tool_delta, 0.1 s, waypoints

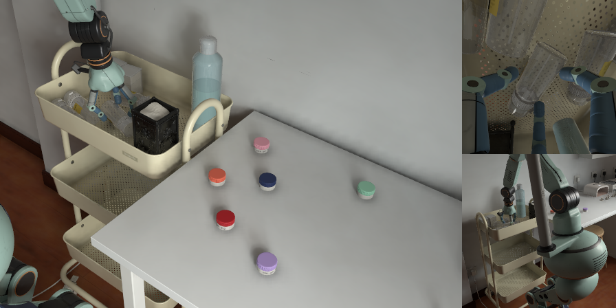R -255 810 1195, 17 98 12, 79 -20 58, 65, tips 0 -40 147, 35 20 147, -35 20 147. Base. Camera 821, 4 62 78, 100 -6 0

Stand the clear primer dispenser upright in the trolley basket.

R496502475501500512499t500500500i501500500m501500500 B499500500
